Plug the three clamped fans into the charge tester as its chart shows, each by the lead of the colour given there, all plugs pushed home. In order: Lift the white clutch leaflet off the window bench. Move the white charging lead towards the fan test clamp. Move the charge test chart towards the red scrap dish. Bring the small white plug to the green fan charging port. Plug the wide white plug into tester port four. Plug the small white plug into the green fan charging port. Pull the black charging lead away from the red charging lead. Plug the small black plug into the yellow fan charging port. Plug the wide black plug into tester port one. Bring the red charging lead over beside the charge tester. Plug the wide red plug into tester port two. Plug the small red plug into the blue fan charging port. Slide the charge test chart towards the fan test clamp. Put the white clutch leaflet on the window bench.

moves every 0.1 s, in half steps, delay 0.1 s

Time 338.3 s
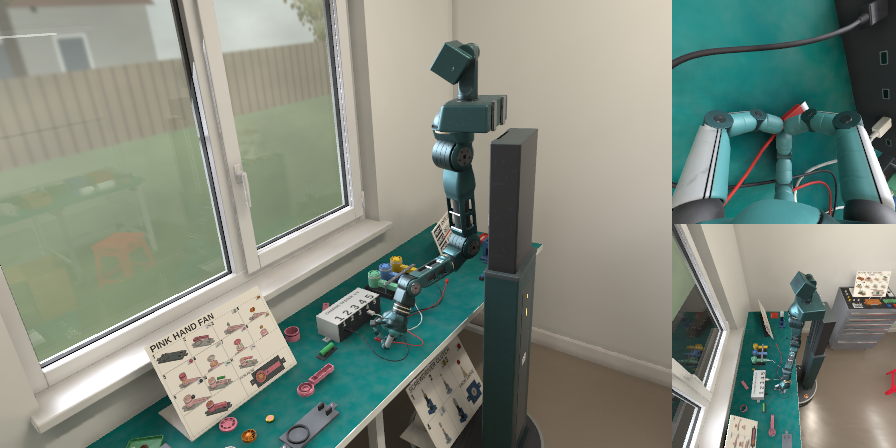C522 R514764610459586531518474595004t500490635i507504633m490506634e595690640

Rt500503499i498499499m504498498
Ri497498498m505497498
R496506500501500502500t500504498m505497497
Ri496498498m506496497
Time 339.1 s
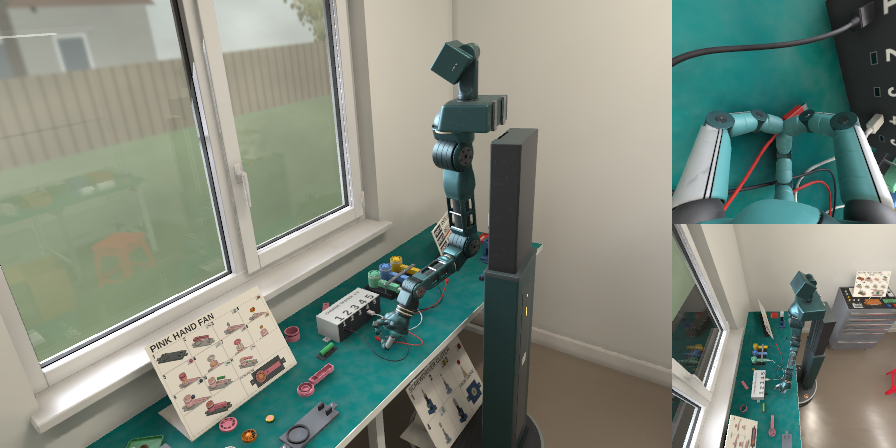C522 R514764610455582535519471594002t500491635i506503634m491505635e595690642

Rt500508495m510494493
Ri492495494
Rt500509494m511494492
Ri491495493m512493491
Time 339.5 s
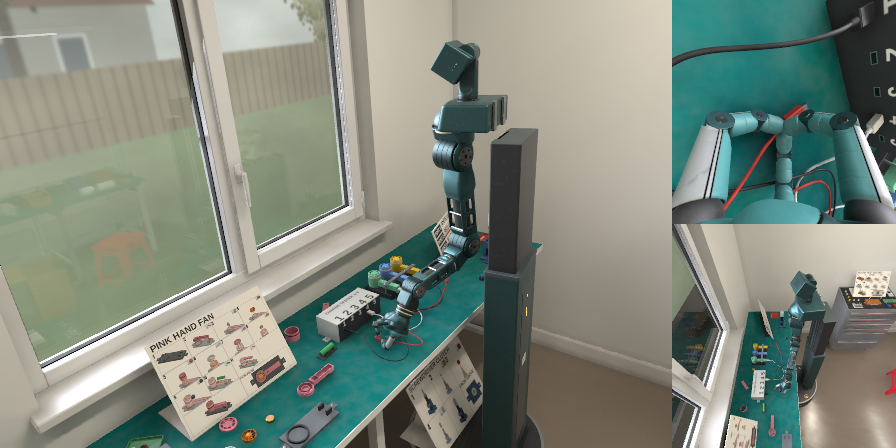C522 R514764610455582535519471594001t500491636i506503634m491505635e595690642

R496502502t500510493i490494492
R500496500m513492490
R500484500500500500500t500511492i489494491m514492489
R498472501501498502500t500510493i490494492m512493490
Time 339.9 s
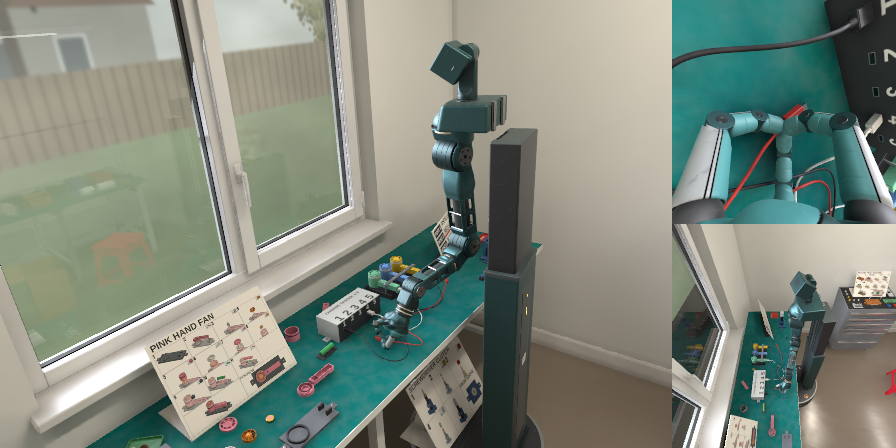C522 R514763610455582534519471594001t500491636i506503634m491505635e596690642

R496460505502496504500t500508494i492496494m510494492
R496450509504494507500
R495448512506492506500
R495458516507492505500
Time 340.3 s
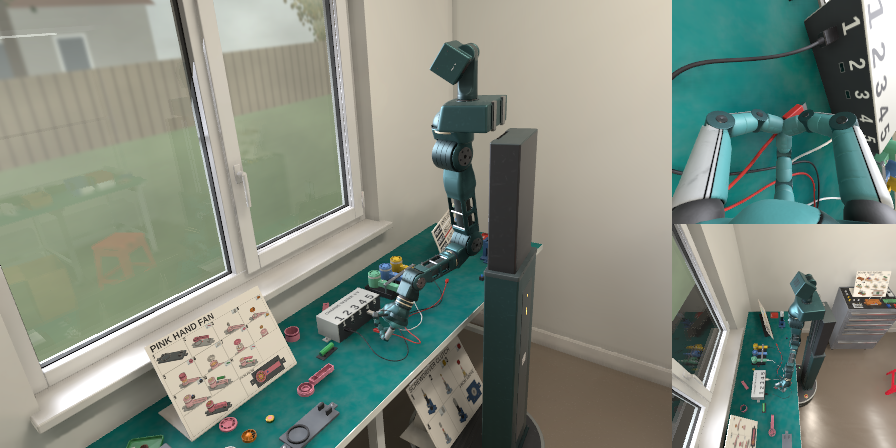C522 R513755611452581534517471594001t500491636i506503634m491505636e598689643

R488476520508494502500
R473498522506498499500
R455512522505504497500
R444520522506508499500
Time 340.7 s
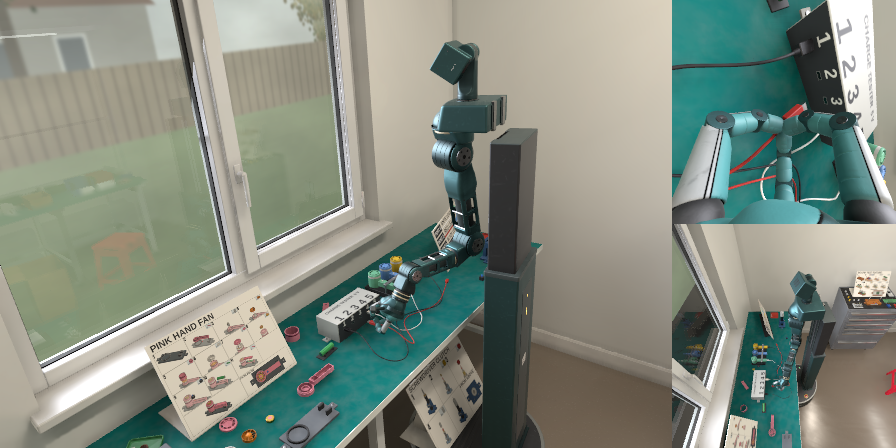C522 R510750615449578536514466593001t500491636i506503634m491505636e599689643

R449518519504508500500
R464512513504506500500t500510494i491495493m512493491
R482506508503504501500t500509494i492495494m510494492
R493502504
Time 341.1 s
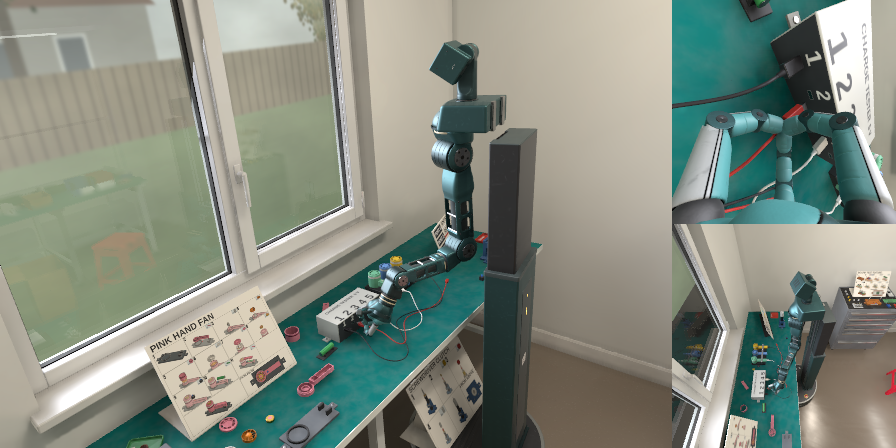C522 R500753619452577542519462591001t500491636i506503634m491505636e591691637

hold
hold
hold
hold
hold
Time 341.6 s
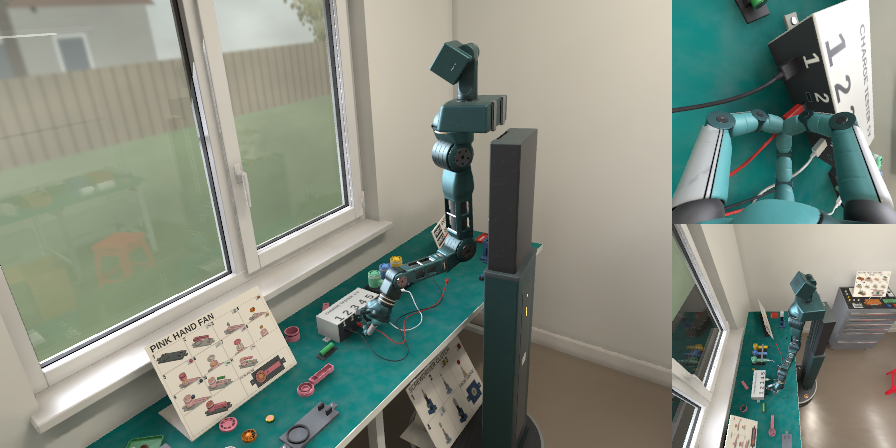C522 R499753620451577542519462591001t500491636i506503635m491505636e590691637

hold
R499500498501500497500
R495498498502500495500
R491498500503502494500
R489500501507502492500
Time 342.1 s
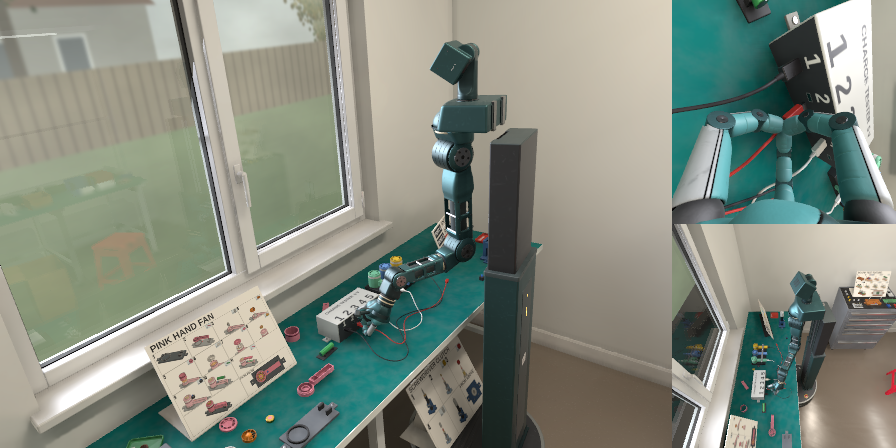C522 R499753619453577542518462591001t500491636i506503635m491505636e589691636

R488500500507502492500
R489500501505500493500
R492502502
R496502505
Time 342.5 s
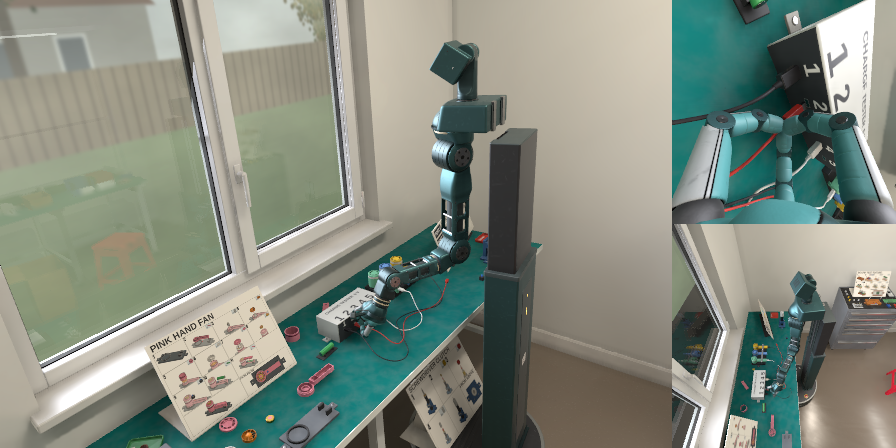C522 R497753620458578546517456588001t500491636i506503635m491505636e584691634

R498502505
R500504504
R498502505
R496500505
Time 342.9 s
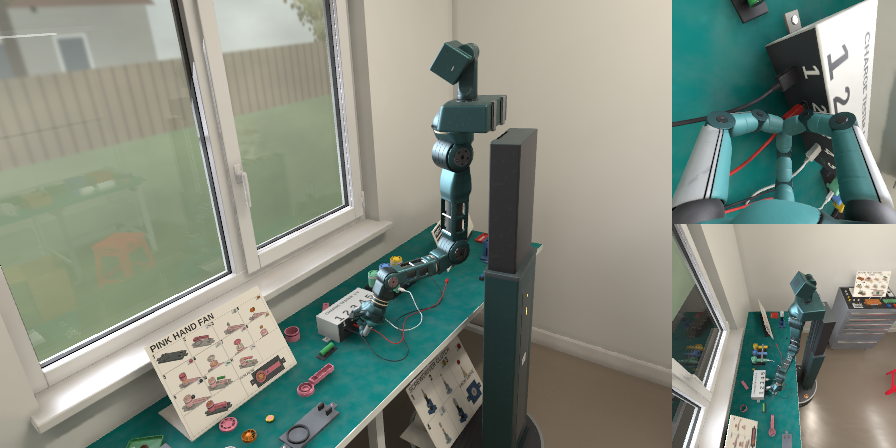C522 R496754621458578546517456588001t500491636i506503635m491505636e584691634

R491498505
R489498506t500510493i491495492m512493490
R489498508t500511492i489494491m513492489
R486498512t500512491i488493489m515492487
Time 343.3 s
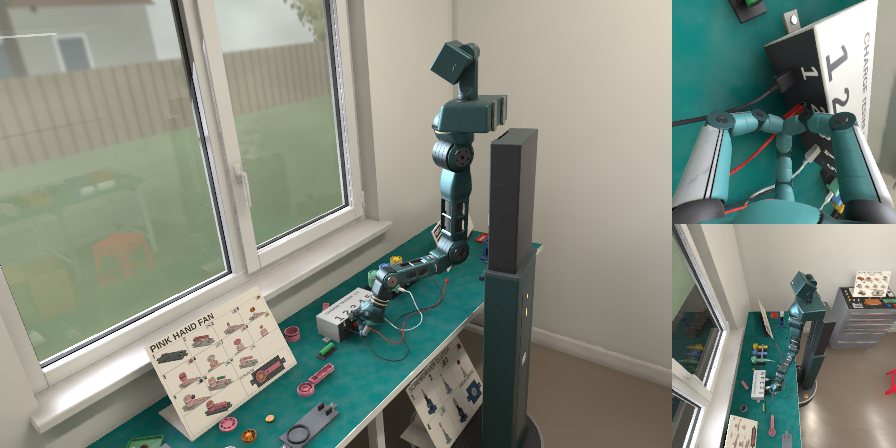C522 R496754621459578546516456588001t500491636i506503634m491505636e583691634

R484498513
R483496514i488493490
R480496513
hold
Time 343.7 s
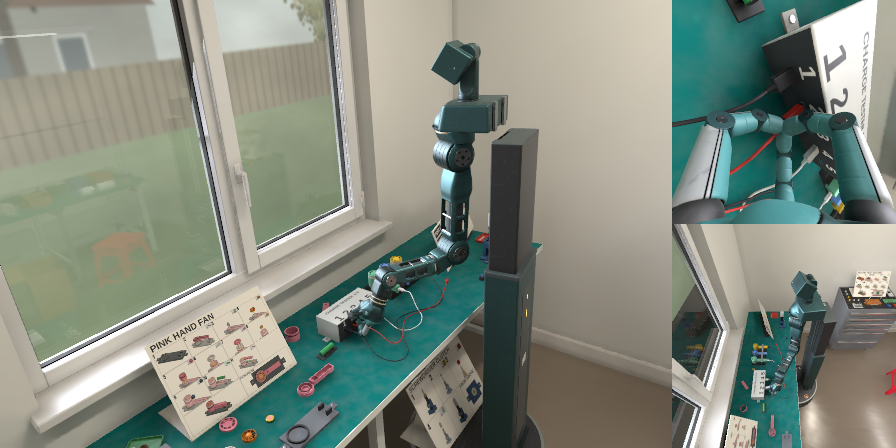C522 R495754622459579546516456589001t500491636i505503634m491505636e583691633

hold
R483500511
hold
hold
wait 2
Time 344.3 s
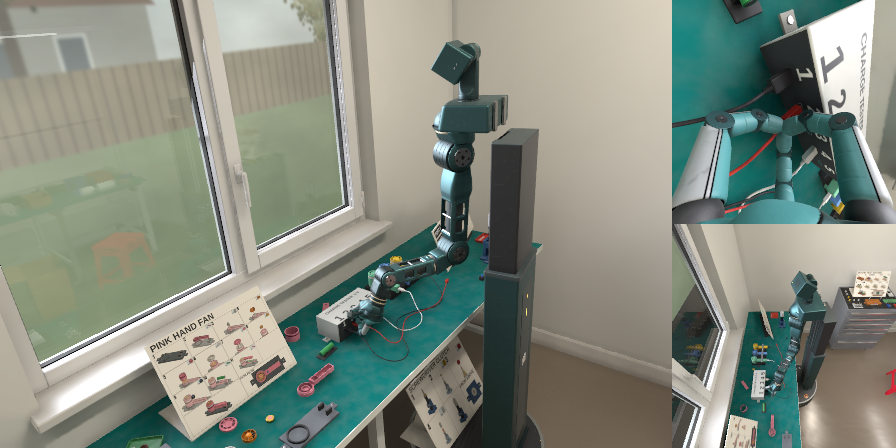C522 R495754622459579546516456589001t500490636i505503634m491505636e582691633

hold
hold
hold
hold
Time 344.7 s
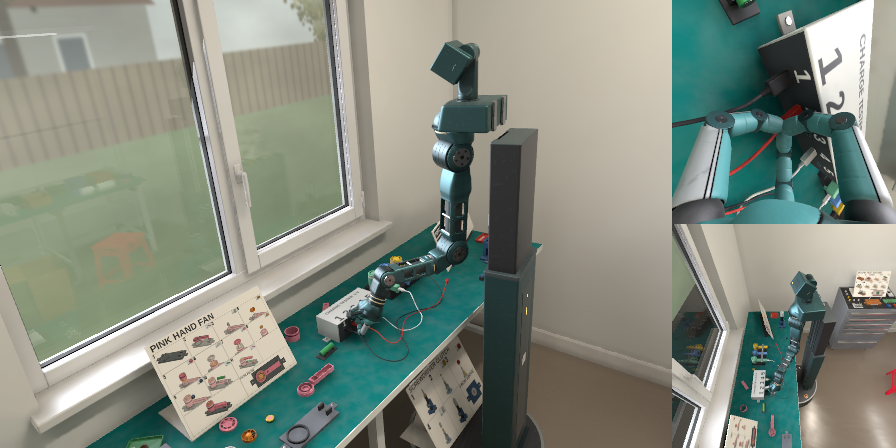C522 R494754623459579546516456589001t500490636i505503634m491505636e582691633

Rt500517487i483490484m520488481
R489500509t500518486i482490482m521488479
R485500510
R482500512
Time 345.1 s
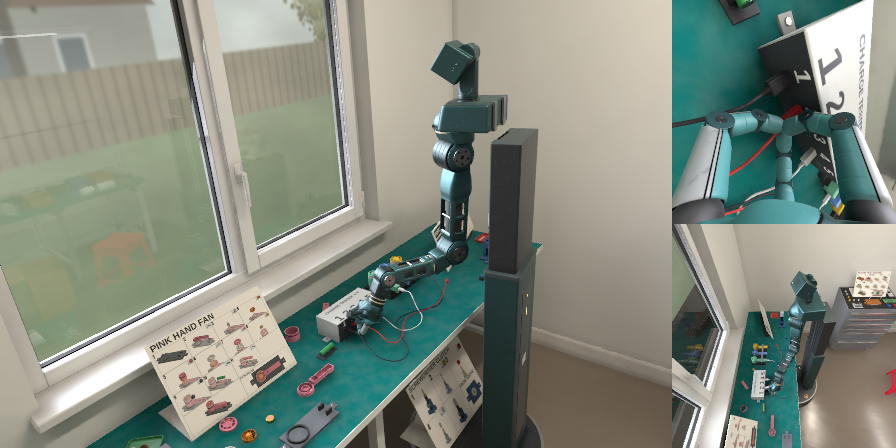C522 R494754623459578546516456589001t500490636i505503634m491505636e582691633

R481498515
R479498516
hold
R479498516
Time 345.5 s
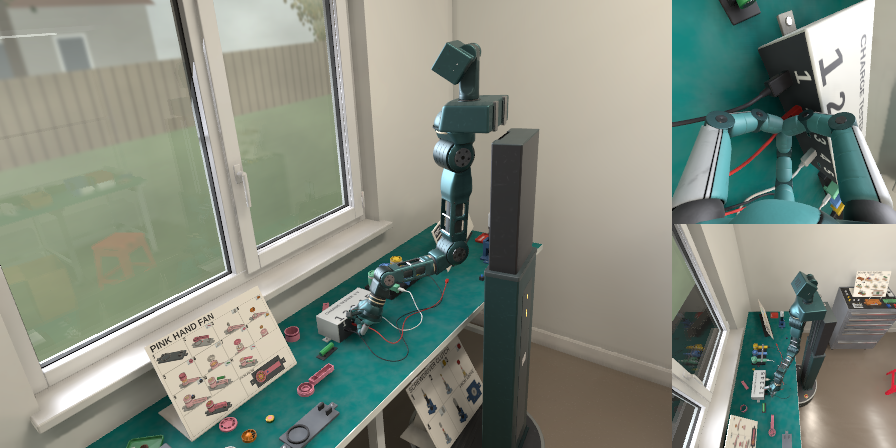C522 R494754623459579546516456589001t500490636i505503634m491505636e582691633

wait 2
R483498514501500502500
R487498509
R494500506500500500500
R498500501
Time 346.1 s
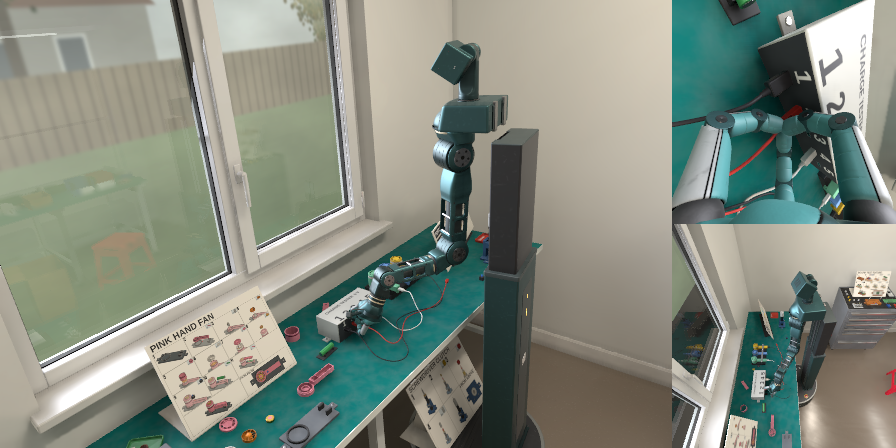C522 R494754623459579546516456588001t500490636i505503634m491505636e582691633

R502500499
R504500498
R504500495
Rt500515489i485491486m518490483
